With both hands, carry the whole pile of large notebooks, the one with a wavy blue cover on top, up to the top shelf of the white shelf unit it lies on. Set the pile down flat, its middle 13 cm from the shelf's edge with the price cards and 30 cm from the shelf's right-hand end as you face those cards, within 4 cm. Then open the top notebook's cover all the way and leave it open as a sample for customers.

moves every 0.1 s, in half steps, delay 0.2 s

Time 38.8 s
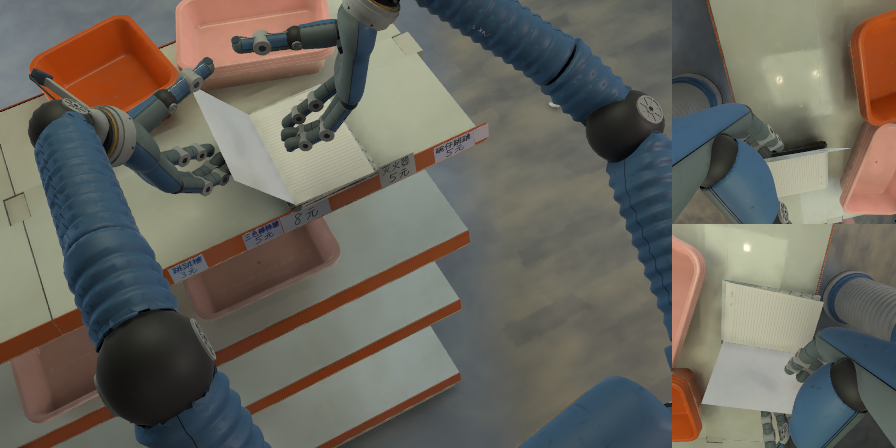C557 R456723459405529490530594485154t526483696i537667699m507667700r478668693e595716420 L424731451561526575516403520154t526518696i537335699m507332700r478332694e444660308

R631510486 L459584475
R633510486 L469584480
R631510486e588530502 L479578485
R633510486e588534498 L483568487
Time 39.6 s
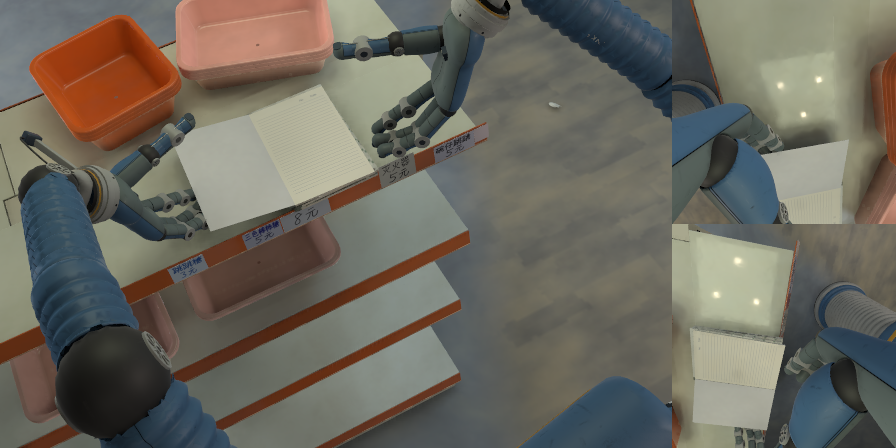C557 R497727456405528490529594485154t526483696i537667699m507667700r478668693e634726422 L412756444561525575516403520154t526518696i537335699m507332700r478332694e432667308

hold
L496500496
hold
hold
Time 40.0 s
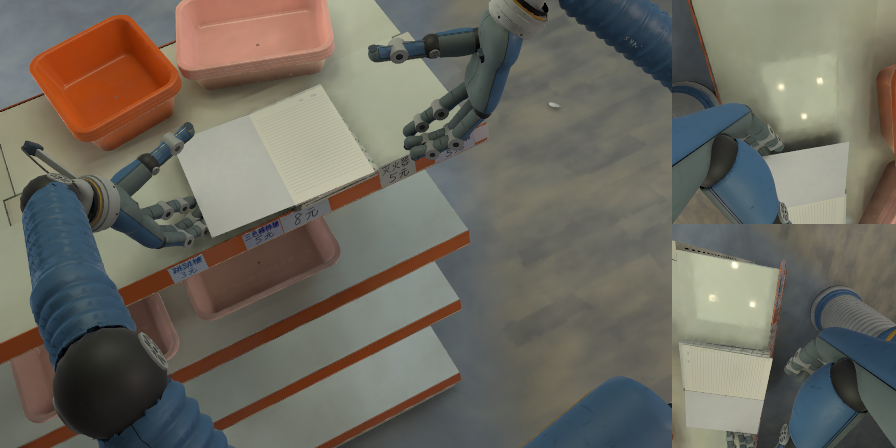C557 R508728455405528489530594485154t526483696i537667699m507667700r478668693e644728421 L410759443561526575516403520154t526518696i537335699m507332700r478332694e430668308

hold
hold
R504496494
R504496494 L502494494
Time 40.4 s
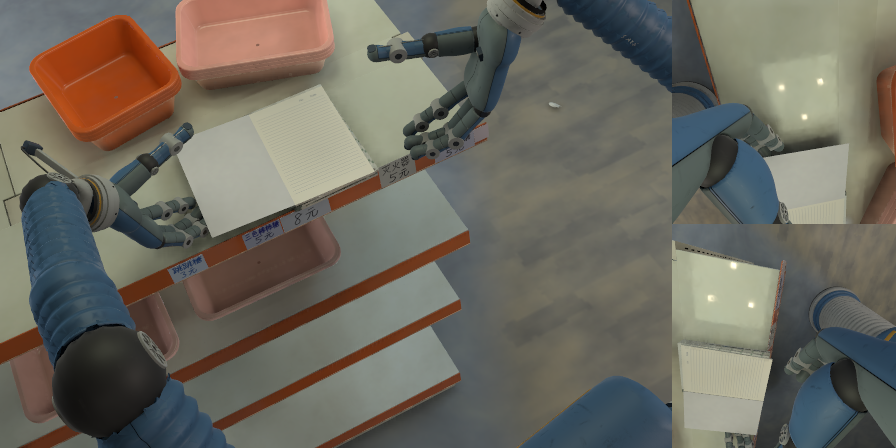C557 R508728455405529488531594484154t526483696i537667699m507667700r478668693e643728421 L410760444561526575516404521154t526518696i537335699m507332700r478332694e430668309

hold
hold
hold
hold
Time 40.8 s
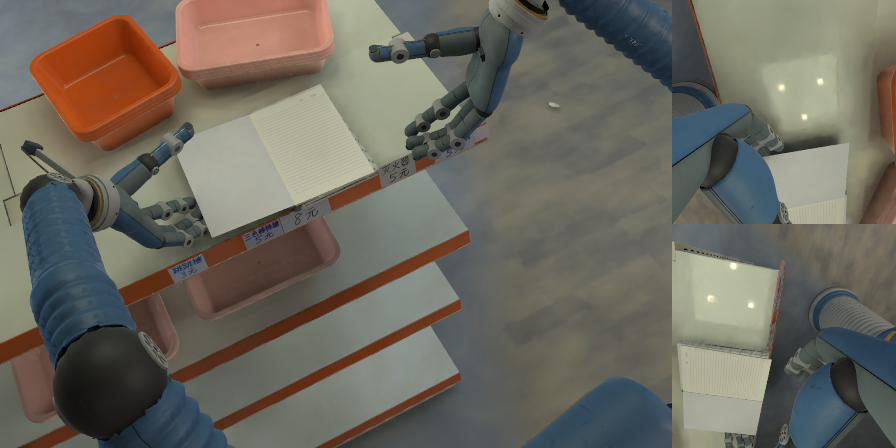C557 R508728455405529488531594484154t526483696i537667699m507667700r478668693e644728421 L410759443561526575516404521154t526518696i537335699m507332700r478332694e430668308

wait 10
R504498494 L494496494
R508498495 L487496489
R518498493 L471496480
R527496492 L462492472
R535496490 L455484457
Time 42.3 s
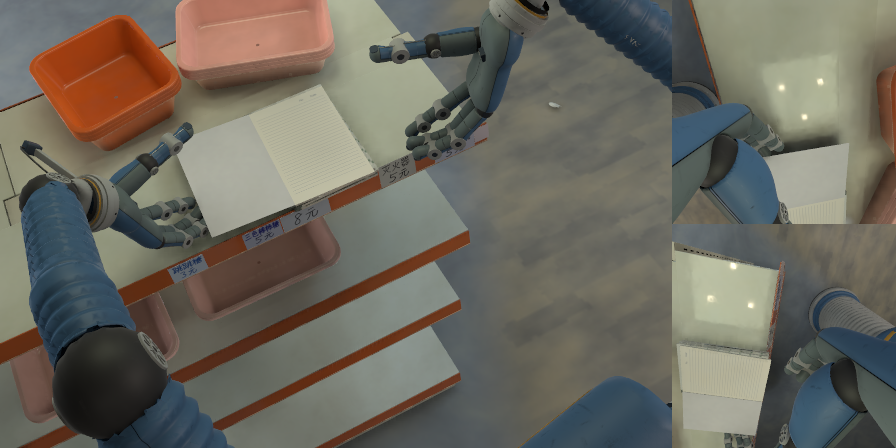C557 R509728455405529488531594484154t526483696i537667699m507667700r478668693e644728421 L409759443561526575516404521154t526518696i537335699m507332700r478332694e430668308

R539496490 L456474443
R543496491 L463460425
R543496489 L473450414
R545496491 L484440409
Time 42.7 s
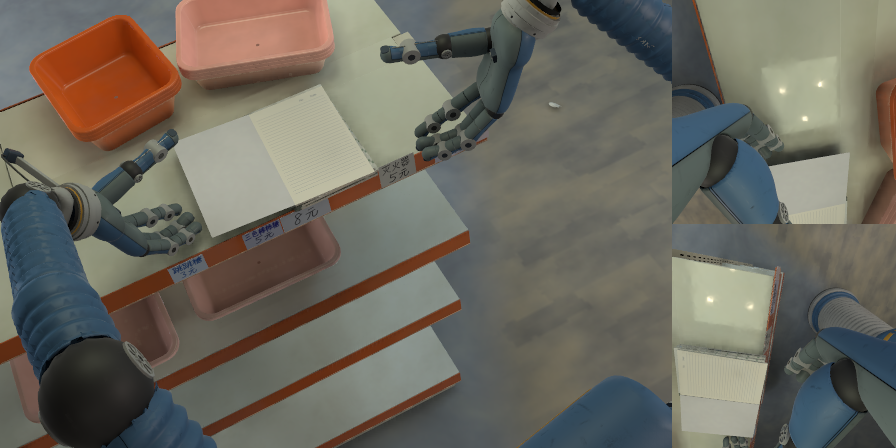C557 R514728454405529489530594484154t526483696i537667699m507667700r478668693e649729419 L403758438561526575516404521154t526518696i537335699m507332700r478332694e427667304

R545496491 L488438407
R541496493 L489440413
R536498494 L489448423
R526498494 L492460441
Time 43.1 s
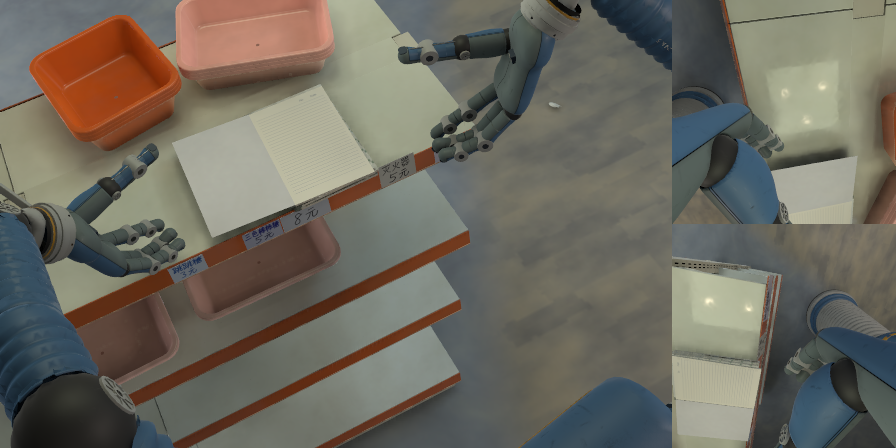C557 R521728453405529489530594485154t526483696i537667699m507667700r478668693e655729418 L399749424560526576516403520154t526518696i537335699m507332700r478332694e427660292

R518498495 L495472460
L498484476
hold
hold
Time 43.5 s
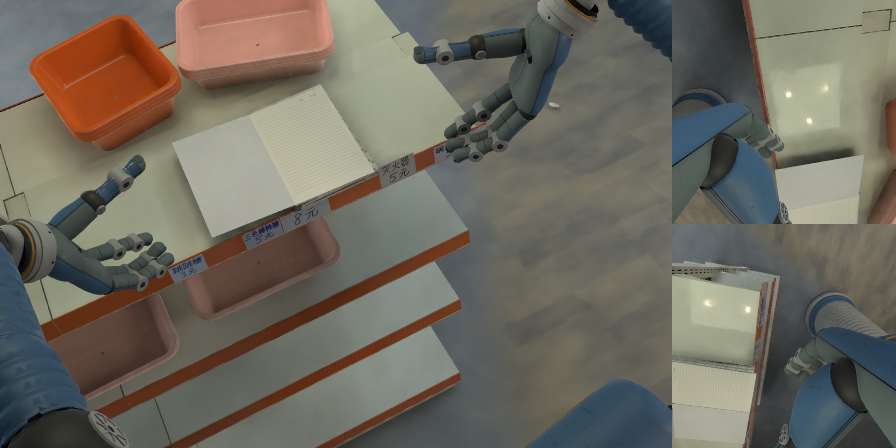C557 R526728452405529489530594484154t526483696i537667699m507667700r478668693e658730416 L398742413560526576517403520154t526518696i537335699m507332700r478332694e428656284

hold
hold
hold
hold
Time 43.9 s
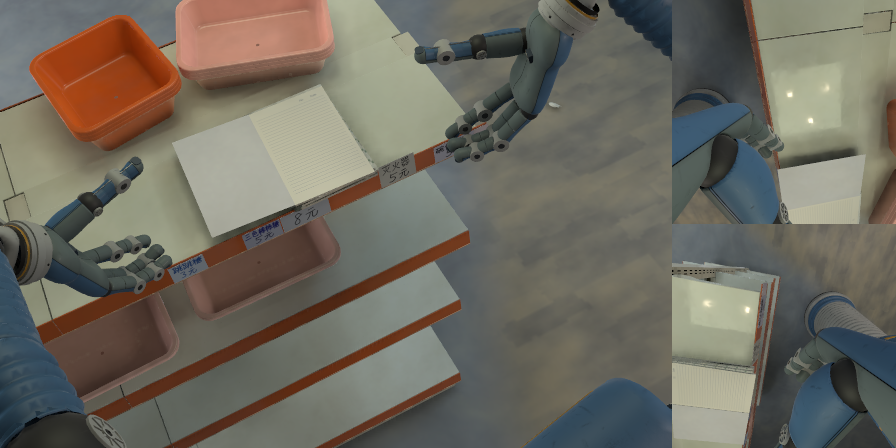C557 R526728453405529488531594484154t526483696i537667699m507667700r478668693e659730416 L397742412561526575516404521154t526518696i537335699m507332700r478332694e428655283

hold
hold
hold
hold
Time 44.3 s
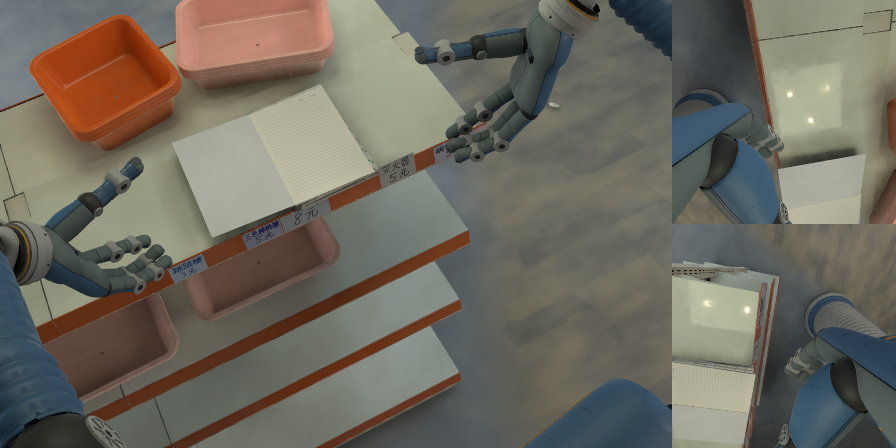C557 R526728452405529488531594484154t526483696i537667699m507667700r478668693e659730416 L398742412561526575516404521154t526518696i537335699m507332700r478332694e428655283

hold
hold
hold
hold
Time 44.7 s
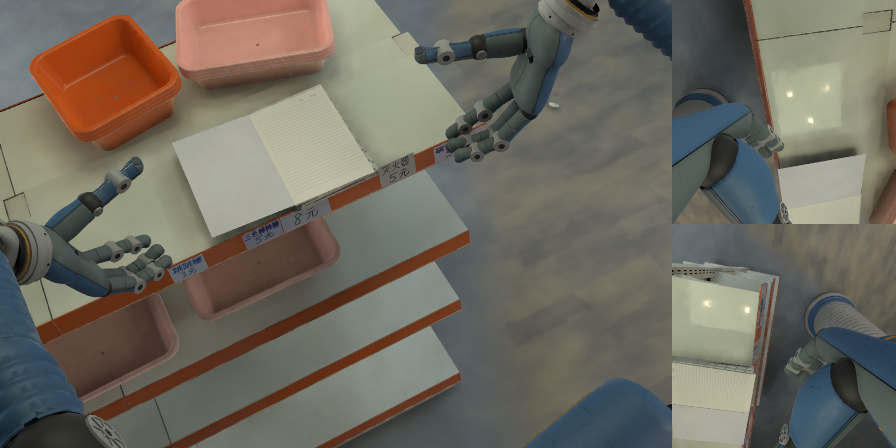C557 R526728452405529488531594484154t526483696i537667699m507667700r478668693e659730416 L397742412561526575516404521154t526518696i537335699m507332700r478332694e428655283

hold
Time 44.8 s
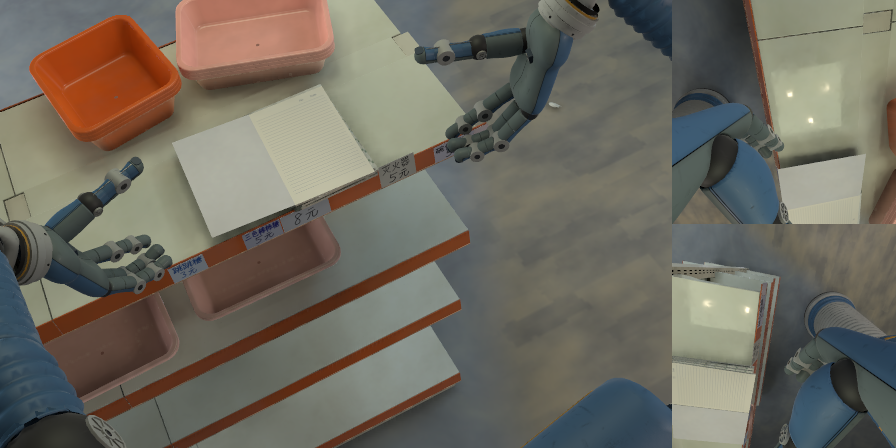C557 R526728452405529488531594484154t526483696i537667699m507667700r478668693e659730416 L398742412561526575516404521154t526518696i537335699m507332700r478332694e428655283

hold
hold
hold
hold
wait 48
done
